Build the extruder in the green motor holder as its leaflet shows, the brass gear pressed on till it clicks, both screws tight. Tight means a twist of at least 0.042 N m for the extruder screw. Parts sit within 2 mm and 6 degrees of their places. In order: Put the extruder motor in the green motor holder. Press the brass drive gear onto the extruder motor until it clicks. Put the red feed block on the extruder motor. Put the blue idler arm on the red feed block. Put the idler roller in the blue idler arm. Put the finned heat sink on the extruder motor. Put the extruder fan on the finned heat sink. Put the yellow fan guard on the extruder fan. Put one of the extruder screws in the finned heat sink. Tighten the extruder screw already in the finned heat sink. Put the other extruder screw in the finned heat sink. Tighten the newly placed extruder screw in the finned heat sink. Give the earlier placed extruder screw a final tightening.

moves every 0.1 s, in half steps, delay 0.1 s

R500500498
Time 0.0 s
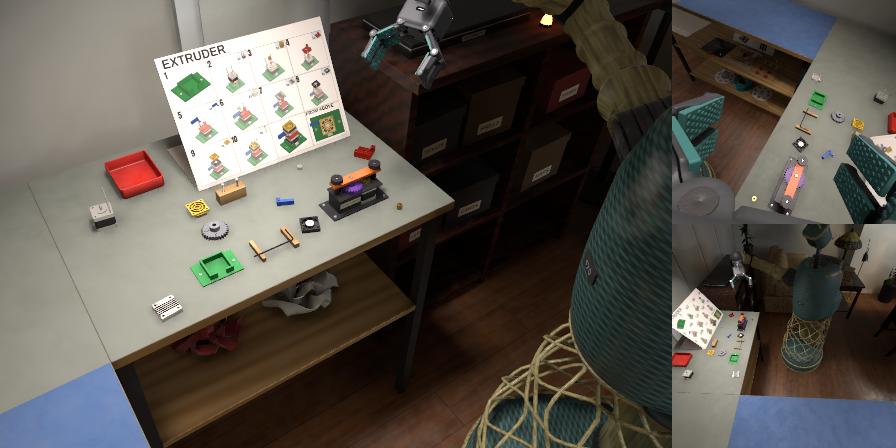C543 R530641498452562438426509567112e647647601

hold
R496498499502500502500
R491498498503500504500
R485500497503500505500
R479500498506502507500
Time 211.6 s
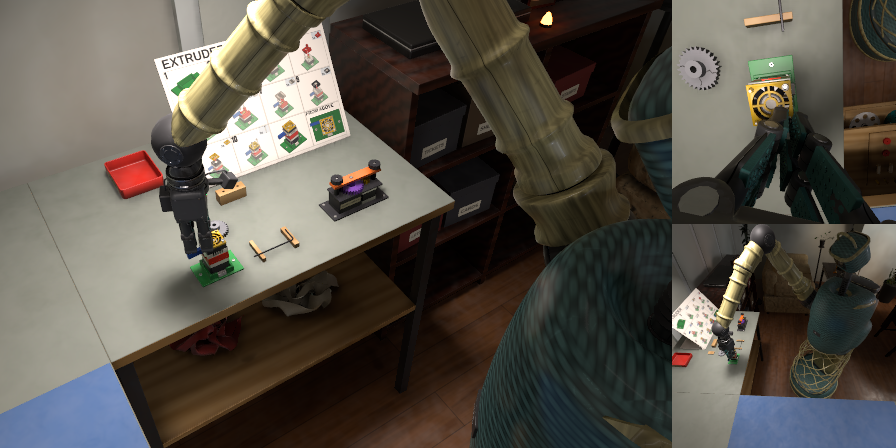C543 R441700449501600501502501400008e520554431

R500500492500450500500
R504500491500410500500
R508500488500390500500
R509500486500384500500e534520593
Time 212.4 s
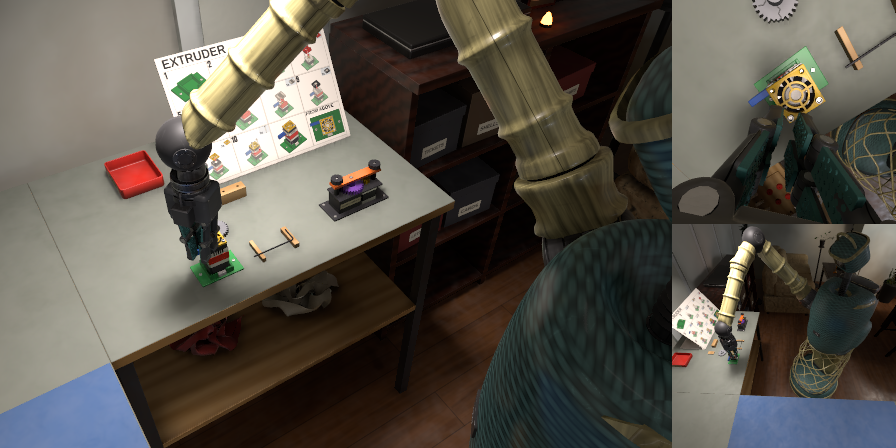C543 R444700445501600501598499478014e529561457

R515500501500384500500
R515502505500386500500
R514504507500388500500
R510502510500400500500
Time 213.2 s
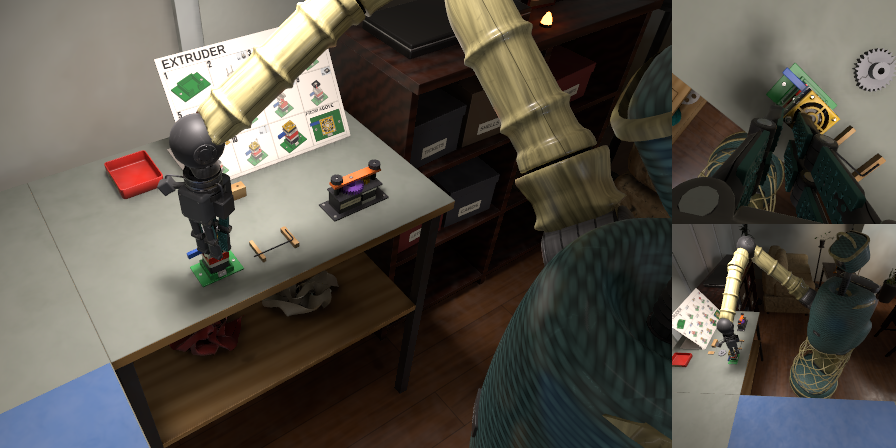C543 R448700447501600501562499579014e538574482

R489504488500610500500
R488504490498618500500
R484504493498618500500
R483504497500618500500
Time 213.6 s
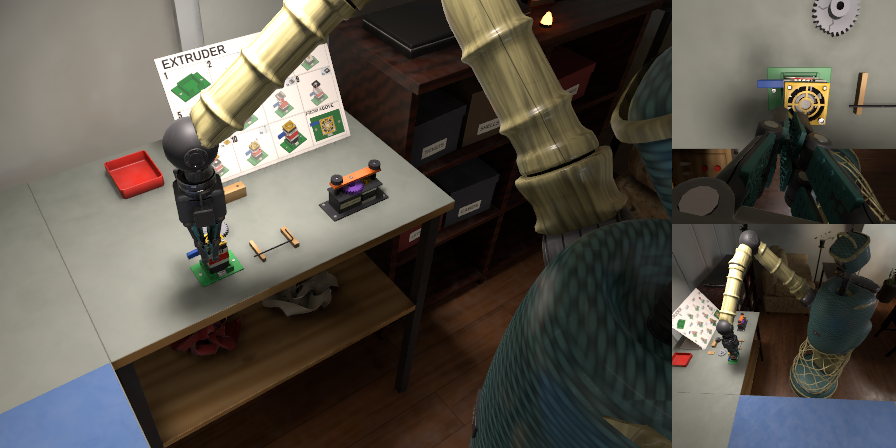C543 R446701445501600501598499517005e534567470

R484504499500618500500
R484504503500618500500
R485506507500618502500
R488506511500618502500e469480419
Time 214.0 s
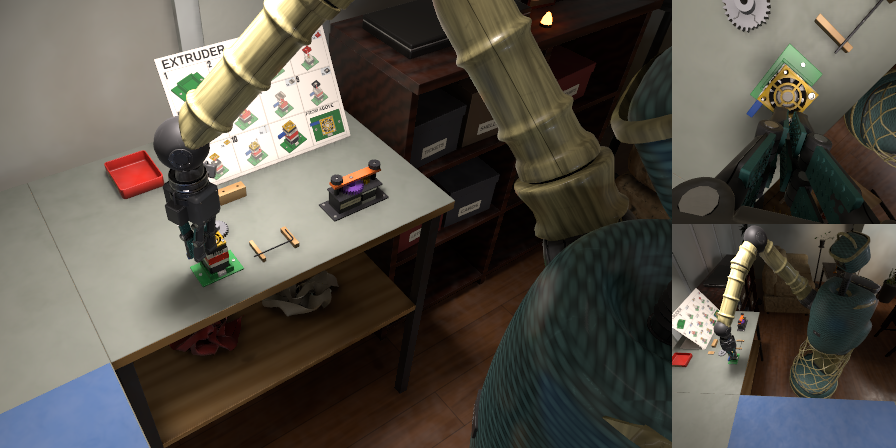C543 R443700446501600500569499428005e525557447

R490506512500614502500e470486423
R494506511500602502500e473490428
R496506509500580502510
R498504500500518502508
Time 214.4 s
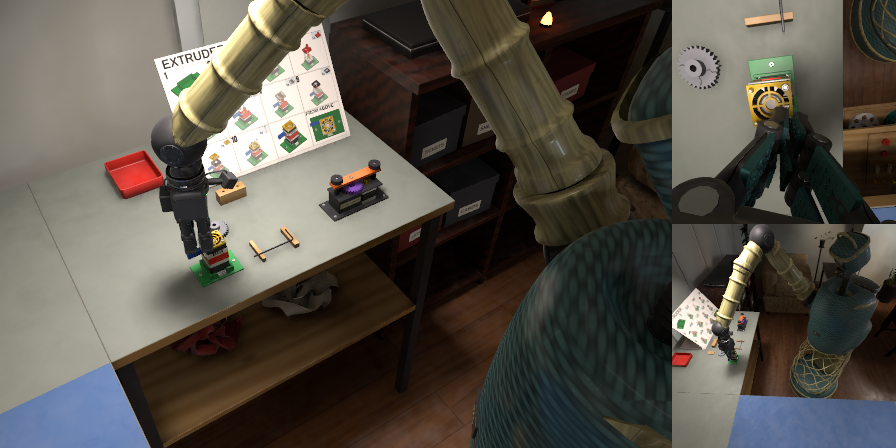C543 R442700449501600501503500400006e520555433

R500500492500452500500
R502500489500412500500
R506500489500394500500
R510500488500386500500
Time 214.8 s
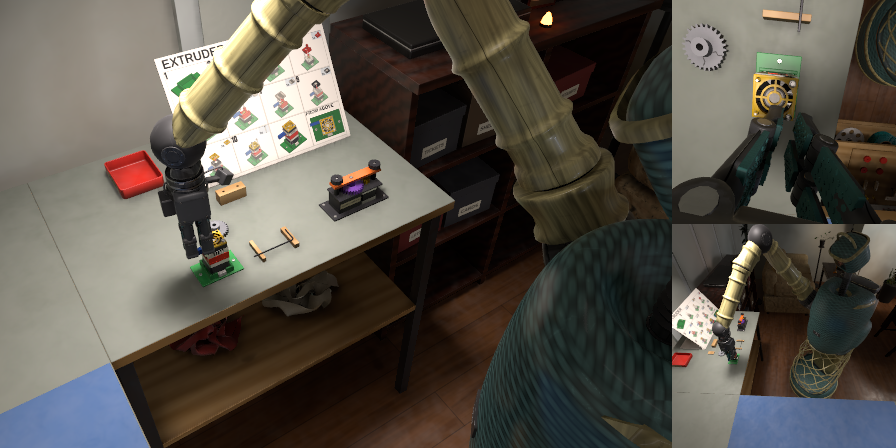C543 R442700447501600501555500417014e524556444

R512498489500384500500
R513498493498384500500
R515500495498384500500
R516500499500386500500
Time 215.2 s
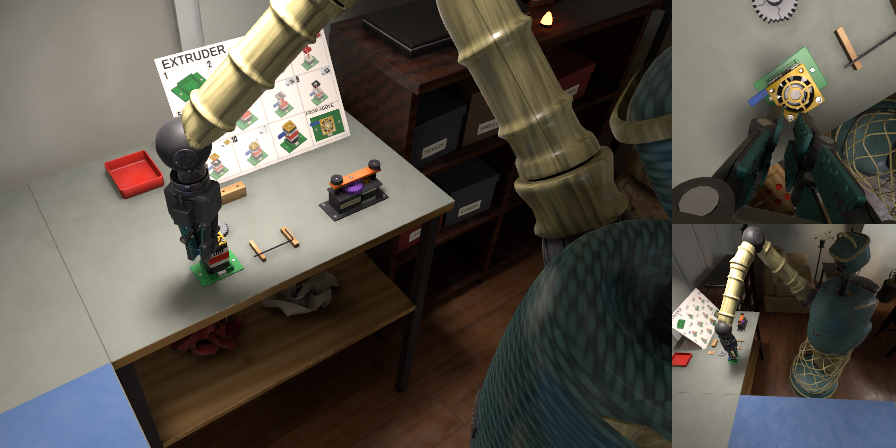C543 R445700445501600501599499490014e531563463

R515500503500386500500
R513502505500386500500
R514504509500388500500
R510504510500400500500
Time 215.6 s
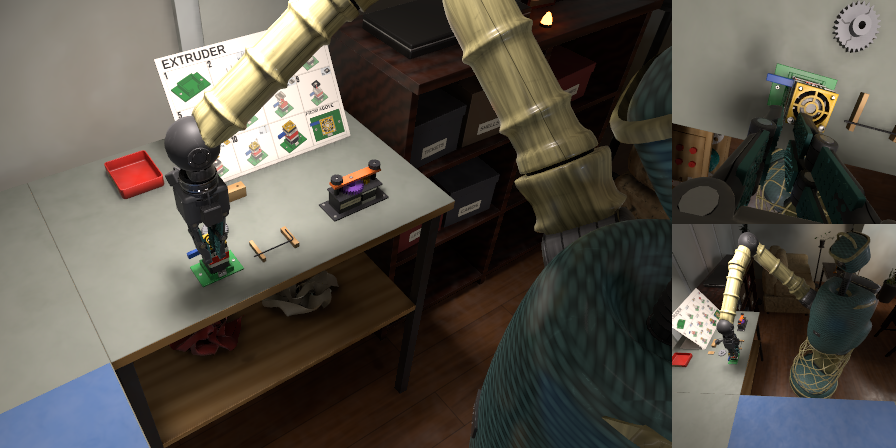C543 R448700446501600501573499569014e538572479

R506502509500418500500e519544553
R503502505500452500500
hold
R500502498
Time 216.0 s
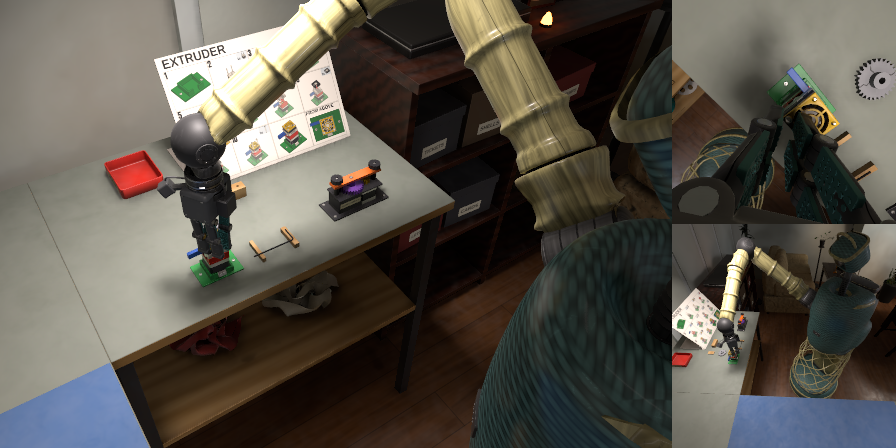C543 R449701447500600501540499591014e541578486

hold
R500502498500506498486
R497502495500530498500
R496502491500560500500
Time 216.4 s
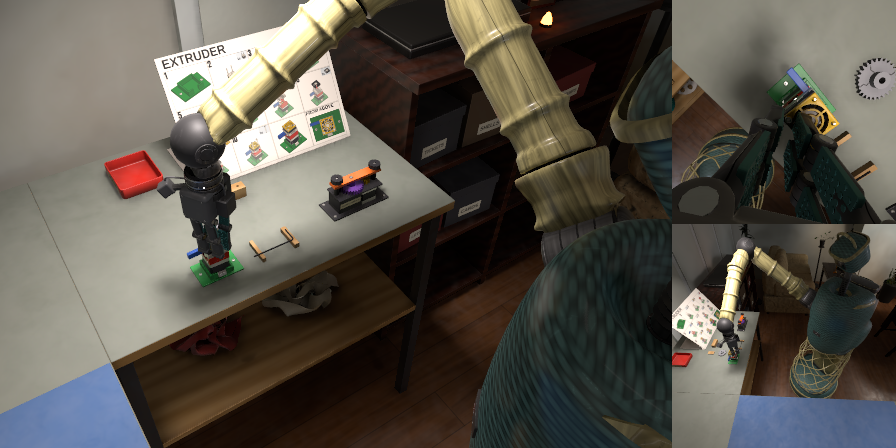C543 R449701447501600501548499587006e539577485

R494502489500582500500
R490502490498596500500
R488502490498600500500e475462440
R486504493500602500500e472462434
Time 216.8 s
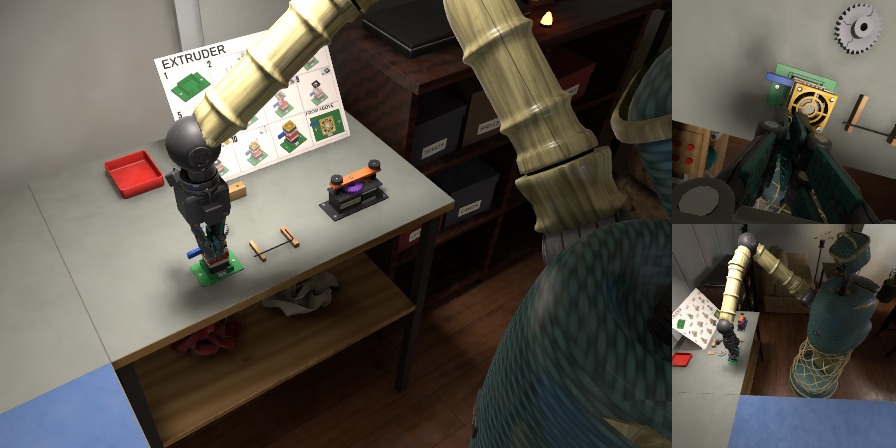C543 R447701446501600500588499547005e536571476

R487504495500602500500e471464430
R485504497500600500500e471466428
R488504500500590500500e474472434
R490504502500574500500e479480447
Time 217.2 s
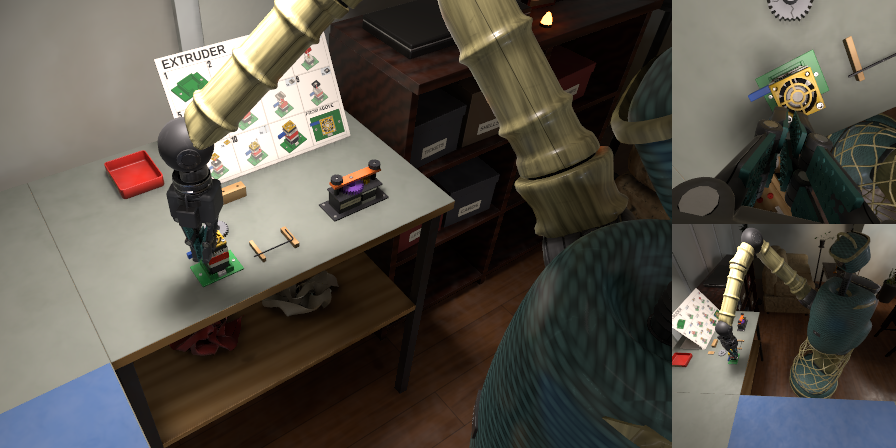C543 R444700445501600501597499474006e531563462

R494504501500542502500
R498504500500514502500
R500504500
hold
